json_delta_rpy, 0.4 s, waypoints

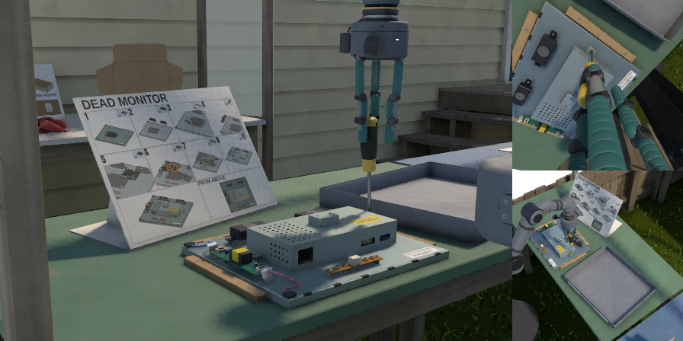R 535 -81 201, 1 0 -100, -20 -98 -1, 37. Base. Camera -252 756 362, 79 -57 -20, -59 -81 0

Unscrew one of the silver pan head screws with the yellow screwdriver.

{"arm": {"position": {"x": 2.8, "y": -4.6, "z": -1.9}, "rotation": {"roll": -0.4, "pitch": 0.3, "yaw": 55.4}, "grip": 0.22}}
